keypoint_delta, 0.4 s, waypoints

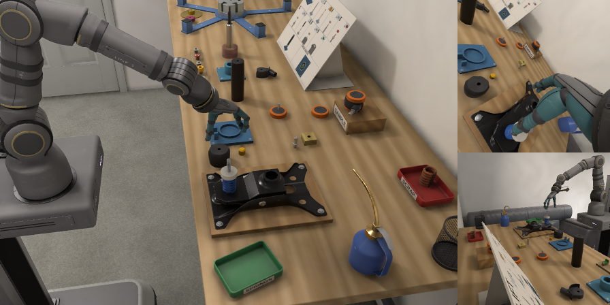R -12 624 834, 1 100 0, 91 -1 42, 80, tips 13 -7 104, 20 86 105, 5 86 105. Base. Camera 817, -1 64 77, 100 1 0

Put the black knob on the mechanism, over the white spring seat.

R482517595520500480481500524t500500501i500500500m500500500 B500500500
